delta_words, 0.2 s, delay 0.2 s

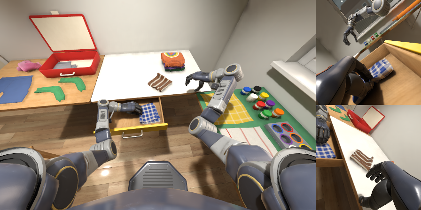R 219 488 494, -19 97 15, -76 -24 61, 52, tips 15 13 125, 21 80 126, 4 81 125, -12 81 121, -27 83 109. L -132 653 386, 57 82 6, -82 57 -9, 2, tips 15 -40 123, 20 -56 125, 4 -56 125, -13 -55 122, -28 -57 110. Base. Head 0 54. Camera 1351, 0 82 58, 100 0 0

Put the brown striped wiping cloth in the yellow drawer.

R right 0 open 1t500500500i499500499m500500500r500500500 L right 1 up 2 open 23t500512501i502490500m500490500r500489500l500489499 B500500500 E501500
